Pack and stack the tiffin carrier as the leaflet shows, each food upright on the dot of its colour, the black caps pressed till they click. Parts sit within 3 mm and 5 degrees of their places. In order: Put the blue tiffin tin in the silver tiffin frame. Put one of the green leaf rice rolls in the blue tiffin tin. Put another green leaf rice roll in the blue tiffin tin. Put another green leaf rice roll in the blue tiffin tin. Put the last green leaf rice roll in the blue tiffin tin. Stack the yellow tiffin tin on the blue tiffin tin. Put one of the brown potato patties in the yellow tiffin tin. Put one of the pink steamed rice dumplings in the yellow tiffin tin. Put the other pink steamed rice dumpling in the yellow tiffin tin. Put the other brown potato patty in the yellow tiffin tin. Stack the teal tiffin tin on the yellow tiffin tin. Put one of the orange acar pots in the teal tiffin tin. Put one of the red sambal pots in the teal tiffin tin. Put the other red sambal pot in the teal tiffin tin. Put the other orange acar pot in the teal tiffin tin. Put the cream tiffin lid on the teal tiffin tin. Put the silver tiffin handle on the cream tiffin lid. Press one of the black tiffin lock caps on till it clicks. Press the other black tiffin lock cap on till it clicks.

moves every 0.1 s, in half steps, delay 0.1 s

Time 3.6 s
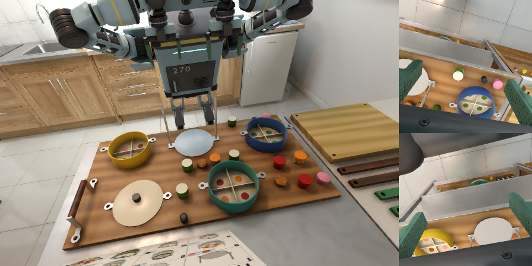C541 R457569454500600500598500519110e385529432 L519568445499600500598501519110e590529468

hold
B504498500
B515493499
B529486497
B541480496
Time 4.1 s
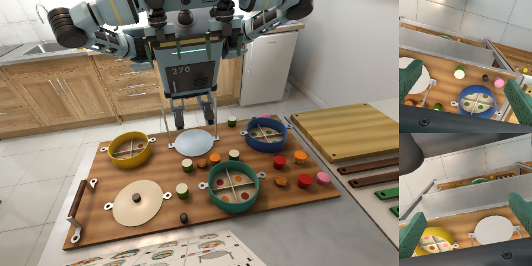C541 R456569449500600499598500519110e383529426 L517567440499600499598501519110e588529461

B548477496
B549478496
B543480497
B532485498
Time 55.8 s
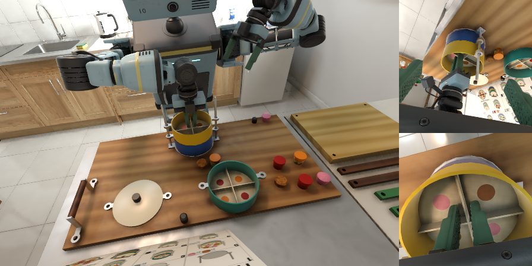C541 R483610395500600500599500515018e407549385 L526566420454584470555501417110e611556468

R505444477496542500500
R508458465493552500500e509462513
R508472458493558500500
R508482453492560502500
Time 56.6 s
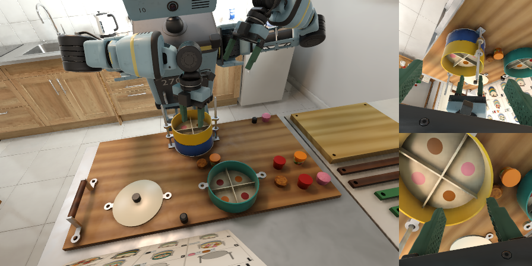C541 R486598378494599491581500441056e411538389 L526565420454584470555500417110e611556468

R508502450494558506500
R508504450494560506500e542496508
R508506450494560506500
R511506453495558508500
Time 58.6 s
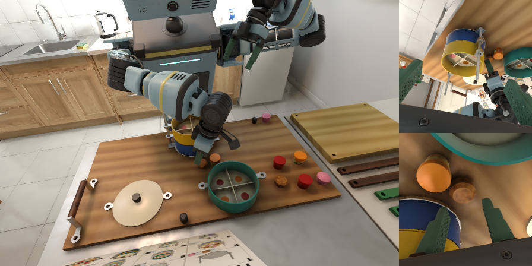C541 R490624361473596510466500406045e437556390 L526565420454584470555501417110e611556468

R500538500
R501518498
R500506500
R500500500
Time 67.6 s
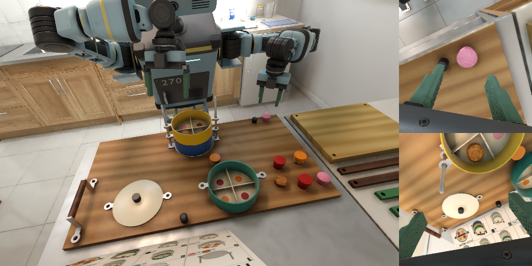C541 R466572384496594465599500489110e389525397 L563614420499600498590500456056e614569479

R462494516493442500500e421520512
R462496516493442500500e421524516
R463496517494442498500e421532516
R463496517494442498500e422538519
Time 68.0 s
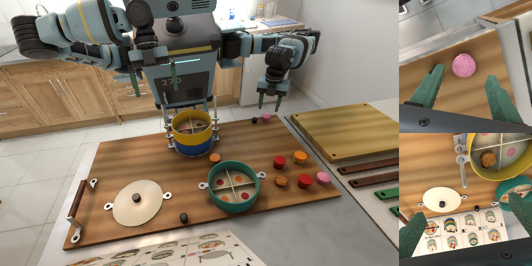C541 R459571387511592462596500527110e376529400 L564617420500600500591500458056e614570478

R463494517495442497500 L500500500
R462496519495442497500
R461494520495442497500
R463496521496442495500
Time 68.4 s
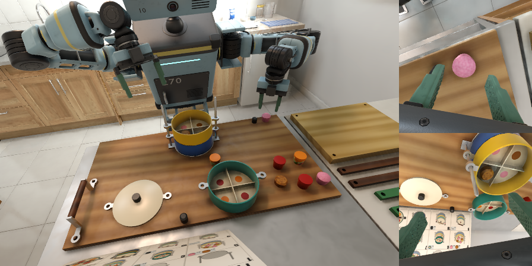C541 R450570392532589467572500570110e355541406 L564617420500600500591500458056e614569478

R462496523496442495500
R460496522496442495500e442542544
R464496520497446493500
R476496516499462494500e474536519
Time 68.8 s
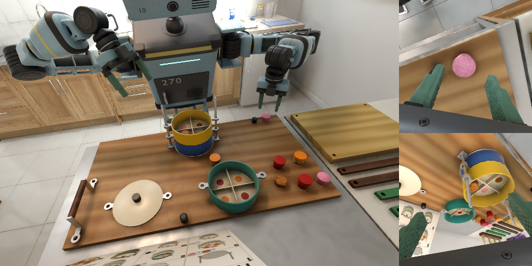C541 R442569396545587480541500591110e345549413 L564617420500600500591500458056e614570478

R487498509499478497500e494532498
R494500506499484502500e505536482
R496500507499484502500e521554463 Le500494500
R491500506500486500500e531574455
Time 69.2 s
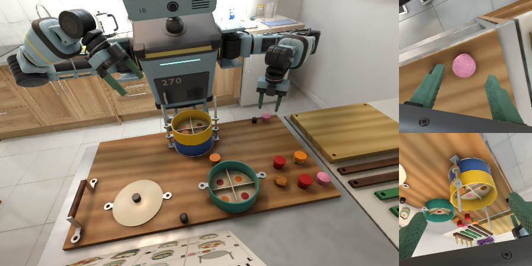C541 R438568399551586490518501598110e344560412 L564617420500600499591500458056e614569478

R490502501501492498500e526564467
Re511530486
hold
R499500502
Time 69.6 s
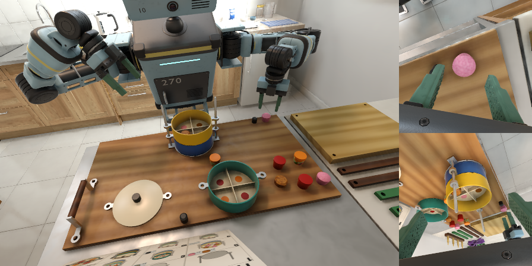C541 R437568399552585493513500599110e347568407 L563617420500600500591500458056e614569478

L500500500500500500497
R500500500 L500516500500500500496
L499538502
L499546502500500500497
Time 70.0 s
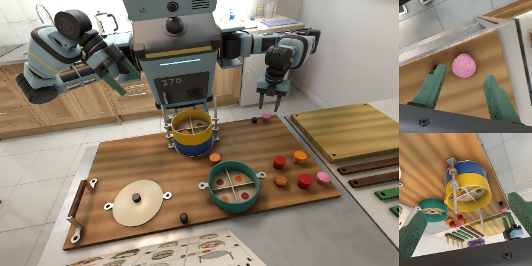C541 R437568399552585493513500599110e347568407 L564618420500600500591500458052e614569478

L499544502
L500530500500500500497
hold
L500502500
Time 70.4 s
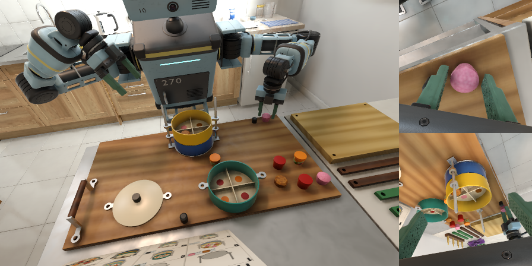C541 R437568399552585493513500599110e347568407 L563628421500600500591500458046e614571479

L500500500500500500497
hold
L500500500500500500497
hold
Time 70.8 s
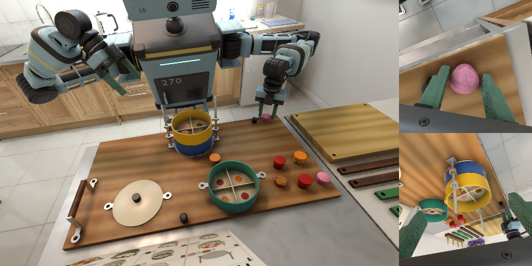C541 R437568399552585493513500599110e347568407 L563628421500600500591500458040e614571479

L500500500500500500497
hold
L500500500500500500497
hold
hold
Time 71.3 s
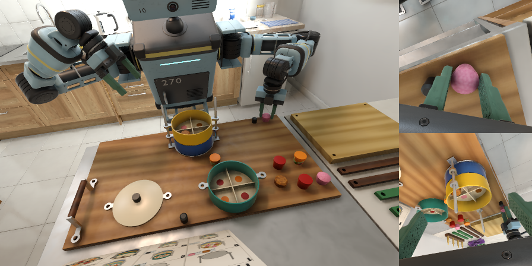C541 R437568399552585493513500599110e347568407 L563628421500600500591500458035e614571479

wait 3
L500500500500500500497
L500500500500500500496
L500500500500500500509
L500500500500500500497
L500500500500500500496
L500500500500500500509
L500500500500500500497
L500500500500500500509
hold
L500500500500500500509
hold
L500494500
L500472500
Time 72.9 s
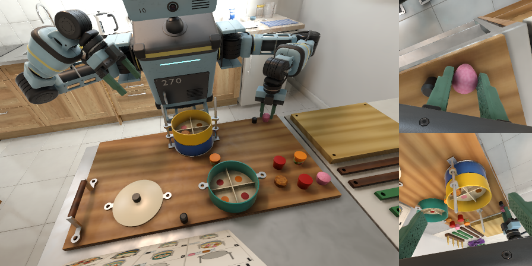C541 R437568399552585493513500599110e347568407 L563627421500600500591500458032e614571479

L498446499
L489438498500498500500
L475442494501494498500
L449450487501484498500
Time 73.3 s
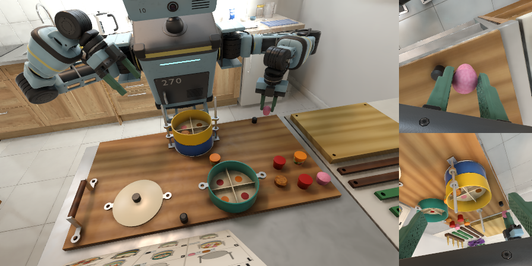C541 R437568399552585493513500599110e347568407 L561615420500600500591500460032e613569475

L426456479500470500500e480480412
L411464477500460500500e472474399
L406468476500456500500
L405472475499454502500
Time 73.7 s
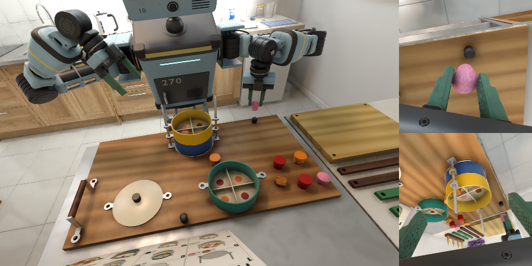C541 R437568399552585493513500599110e347568407 L545607416501600500598499481032e610565460

L403474474499454502500
L403474474499454502500
L403476474499454502500
L403476474499452502500e425464420
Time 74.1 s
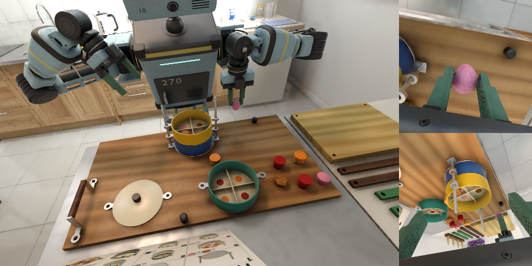C541 R437568399552585493513500599110e347568407 L524602410501600500599500516032e597560438

L403478474500452500500e417460429
L403478474500454500500
L405478475499454502500
L405480475499454502500
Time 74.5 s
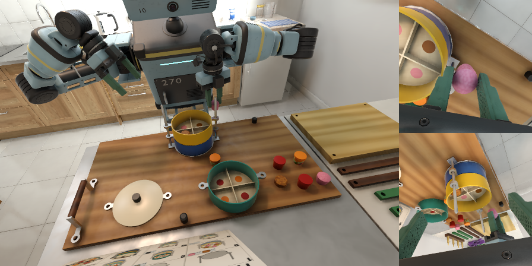C541 R437568399552585493513500599110e347568407 L503597404501600500587499549032e579552421

L403482474499454502500
L405488475499458502500
L411496477499464502500
L432510483500474500500
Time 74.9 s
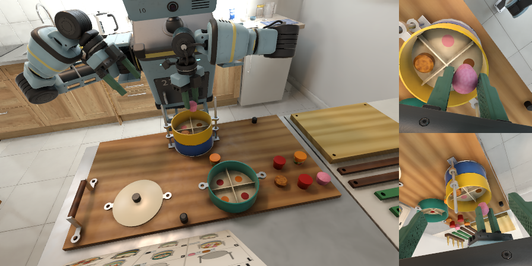C541 R437568399552585493513500599110e347568407 L480593398500600500564500577032e555546410

L457522489500486500500
L481518493
L495506497
hold
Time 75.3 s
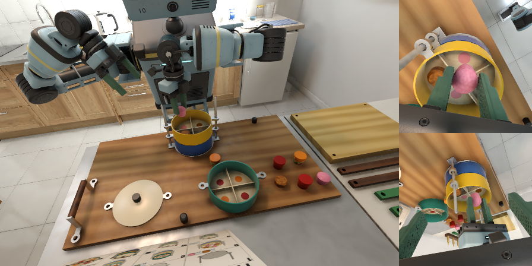C541 R437568399552585493513500599110e347568407 L474597396500600500559500581032e549547409

hold
L500518500e503504499
L500538500e502514497
L500550500e503522495
L500552500
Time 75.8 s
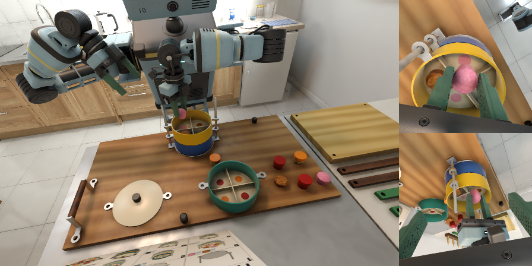C541 R437568399552585493513500599110e347568407 L474600396500600500560500580032e549549408

L500544500
L500534500
L500520500
L500510500500500500510
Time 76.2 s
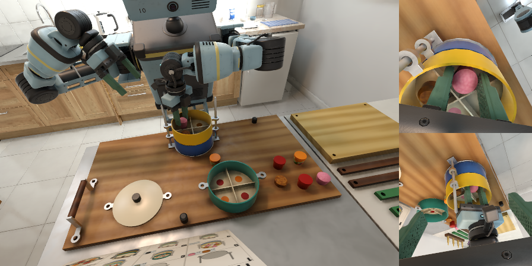C541 R437568399552585493513500599110e347568407 L474611396500600500560500580032e550554407

L500504500
hold
hold
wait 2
L500470500
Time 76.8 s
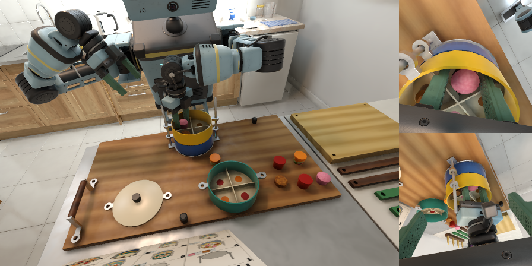C541 R437568399552585493513500599110e347568407 L474612396500600500560500580042e550555407

L501442498500500500514
L513436491
L526450481
L549470460498500499500
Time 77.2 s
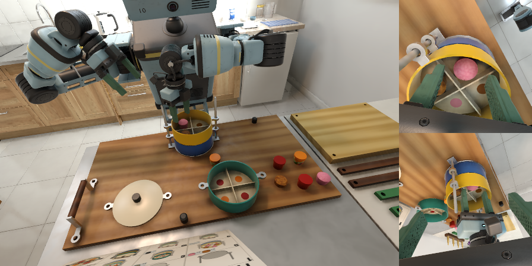C541 R437568399552585493513500599110e347568407 L476601395500600500560500580056e552549409

L571488441498498496500e547496516
L583502432496498495500e549500517
L587508430494500494500e549508517
L586514431494500494500e543510515
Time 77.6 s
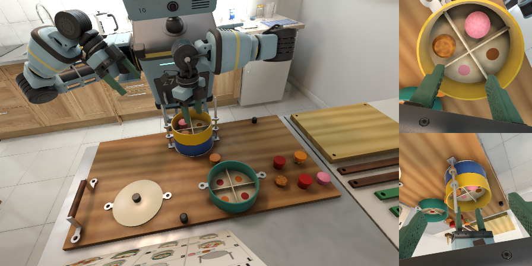C541 R437568399552585493513500599110e347568407 L491598382503600498559500581056e562550412

L587516434495498492500
L590514436495498492500
L592514440494500494500
L595512444494500494500
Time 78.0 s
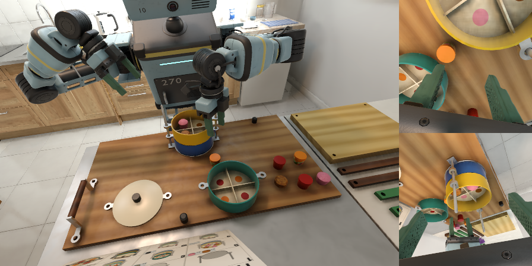C541 R437568399552585493513500599110e347568407 L511602368508600495558500581056e570552415

L597514448494500494500
L598514451494500494500e533506519
L600512454495498492500e530502519
L602510455494498491500e529504518
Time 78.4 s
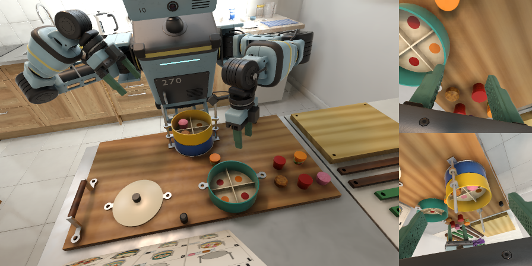C541 R437568399552585493513500599110e347568407 L532605357512599491558500581056e577554419

L602512458494500494500e525508516
L603510461494500494500
L603512464494498494500
L601516464494498494500
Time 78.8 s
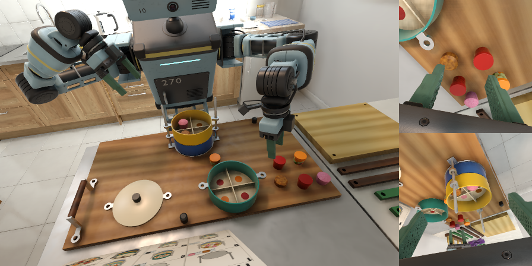C541 R437568399552585493513500599110e347568407 L552607349517598488558500581056e582556422

L601516464494500494500
L601520464495500492500e507512504
L597526467495498492500e502510501
L575532472
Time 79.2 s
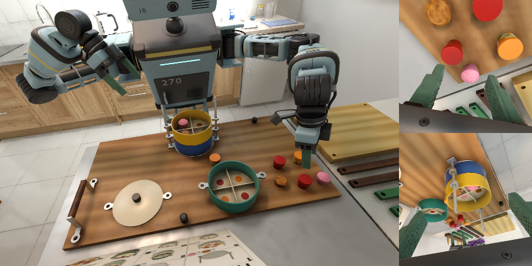C541 R437568399552585493513500599110e347568407 L578611341522596484557500582056e584560424

L552534481
L525524490498500499500
hold
hold
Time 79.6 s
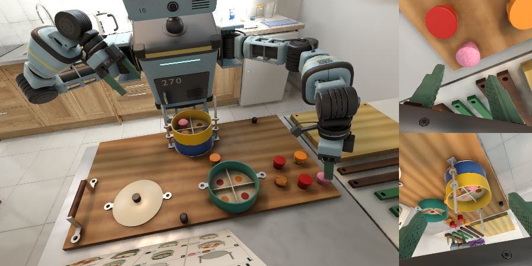C541 R437568399552585493513500599110e347568407 L587617337523596483557501582056e584563423

hold
L502522501500502500497
L502544501
L502550501500500500497
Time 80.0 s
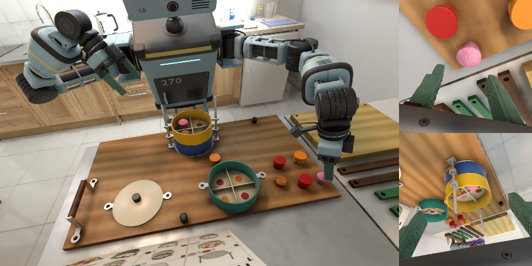C541 R437568399552585493513500599110e347568407 L587618338523596483557501582053e584563423

L500542500
L498524499500500500497
L498508499
L500498500500500500497
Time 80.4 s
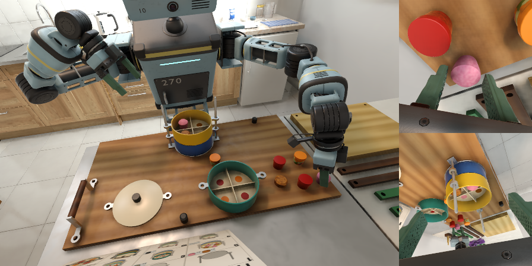C541 R437568399552585493513500599110e347568407 L587627338523596483558500582047e584568423

hold
L500500500500500500497
hold
L500500500500500500497
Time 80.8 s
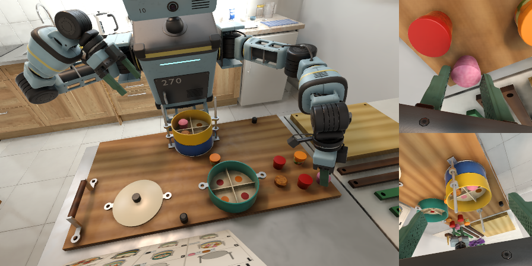C541 R437568399552585493513500599110e347568407 L587627338523596483558500582041e584568423

hold
L500500500500500500497
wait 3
L500500500500500500497
L500500500500500500496
L500500500500500500509
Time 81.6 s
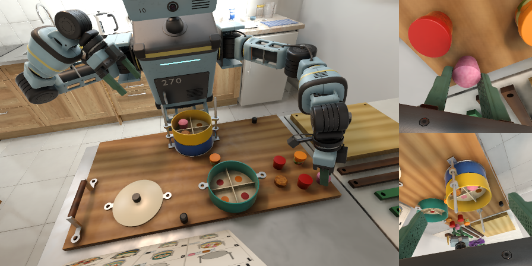C541 R437568399552585493513500599110e347568407 L587627338524596483557500582034e584568423

L500500500500500500497
L500500500500500500509
hold
hold
L500500500500500500509
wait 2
L493472503
L482446510
L458434521e510460511
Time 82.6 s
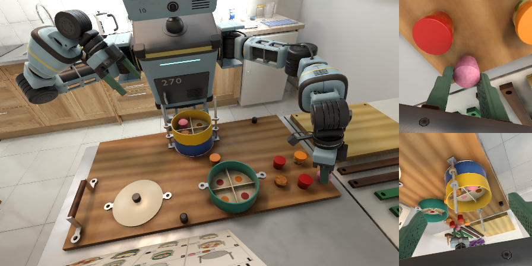C541 R437568399552585493513500599110e347568407 L586623338524596483557501582033e584567423

L436438530e509458513
L422446538501500498500
L417456542
L413466544
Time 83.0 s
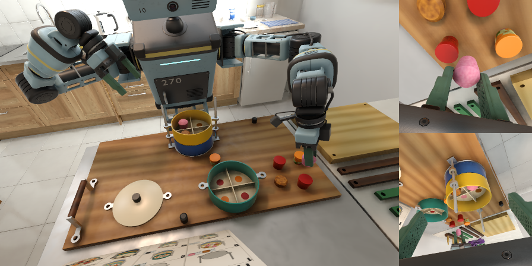C541 R437568399552585493513500599110e347568407 L570610346524595483558500582033e587558426

L410470545
L408472544e485478493
L408474544e482474491
L407476545
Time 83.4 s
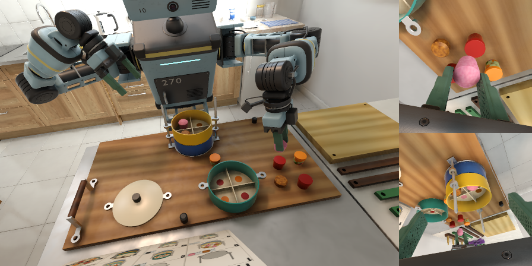C541 R437568399552585493513500599110e347568407 L550603355524596483557500582033e584553425

L407478545
L408476544
L408476544
L408478544e457476478
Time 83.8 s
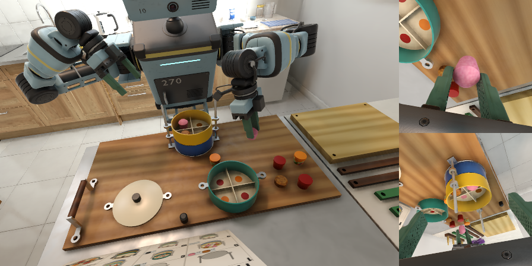C541 R437568399552585493513500599110e347568407 L532599364524596483557500582033e580550422

L408478544e453474477
L407480545e445478475
L407484545e441482474
L410490545e437480476
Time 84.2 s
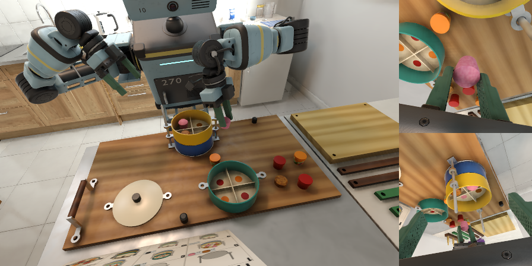C541 R437568399552585493513500599110e347568407 L509594375524596483557500582033e566544415

L415494541500500500500e436464485
L435510532e447472490
L458522521e466494490
L480520509e487504494
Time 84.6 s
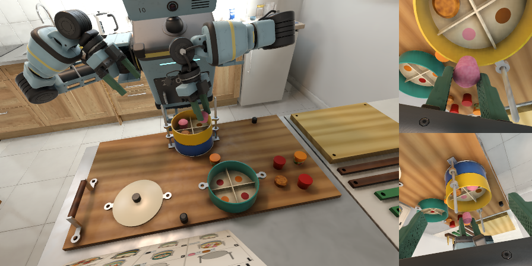C541 R436568399552585493513500599110e347568407 L495596382524596483557500582033e555540413

hold
hold
hold
L501518498
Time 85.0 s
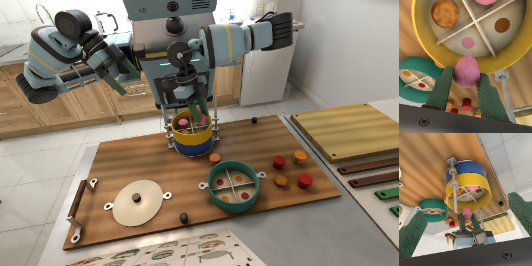C541 R437568399552585493513500599110e347568407 L494596382524596483557500582033e554540413

L499536497
L499548497
L501550498
L500546500
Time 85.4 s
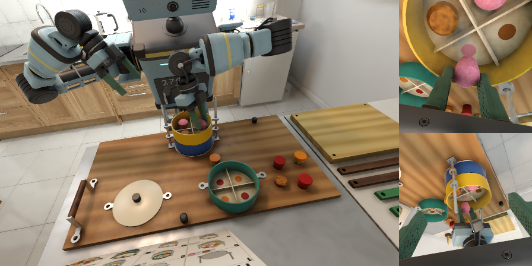C541 R437568399552585493513500599110e347568407 L494606382524596483557500582033e554545411

L500534500
L500520500
L500510500500498500510
L500504500500498500508
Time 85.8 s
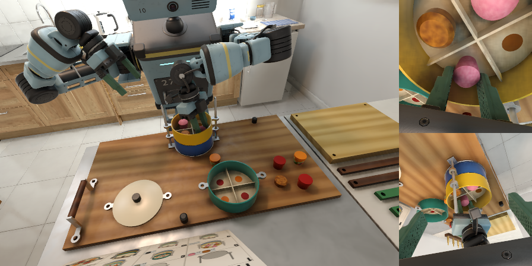C541 R437568399552585493513500599110e347568407 L494611382524596483557500582033e554548410

L500502500500500500500
L500500500
hold
hold
L500468500
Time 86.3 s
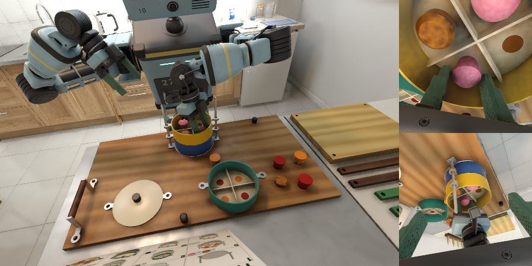C541 R437568399552585493513500599110e347568407 L494611382524596483557500582041e554548410

L501440498500500500515
L510434492500502500500e508464514
L521450482502506501500e519476515
L543474461504516505500e540496516
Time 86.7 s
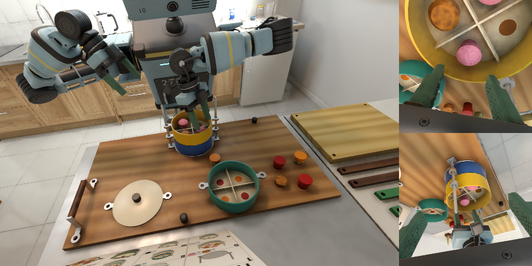C541 R437568399552585493513500599110e347568407 L496599380523596483559500581056e556542412

L562500443506526506500
L573518433507532507500
L576526432508536510500
L579526434509538508500
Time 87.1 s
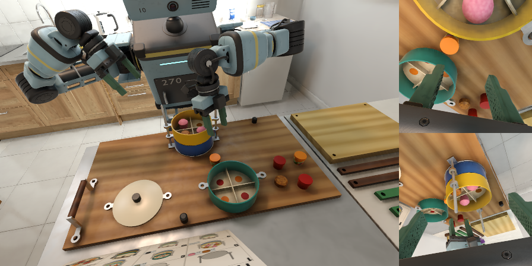C541 R437568399552585493513500599110e347568407 L511601366514598484575500566056e569548416

L582526438510538506500
L582524441510538506500e532528513
L584524442510538506500e522522509
L586522443510538506500e511520502
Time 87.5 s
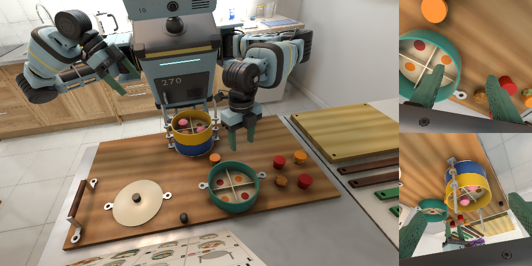C541 R437568399552585493513500599110e347568407 L527606355506599489589500545056e575554418

L588524447511538505500
L585528448511536502500
L578534452511534502500
L561540463509528501500
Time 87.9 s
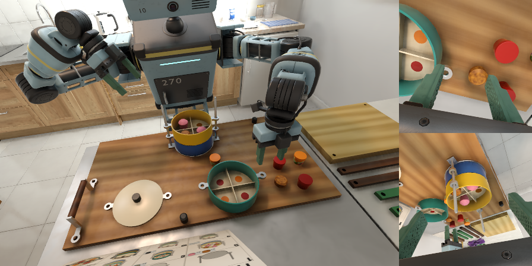C541 R437568399552585493513500599110e347568407 L548613342500600498599501517056e574560416

L540542474504518500500
L520528487
hold
hold
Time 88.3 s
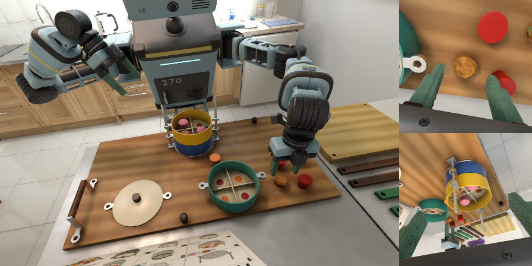C541 R437568399552585493513500599110e347568407 L554619339499600500600501509056e571564414

hold
L498524499500500500489
L498546499
L500552500
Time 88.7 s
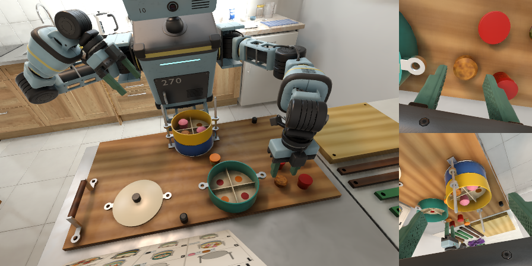C541 R437568399552585493513500599110e347568407 L554624339500600500600500509045e571567414

L501544498498500499500
L500526500
hold
hold
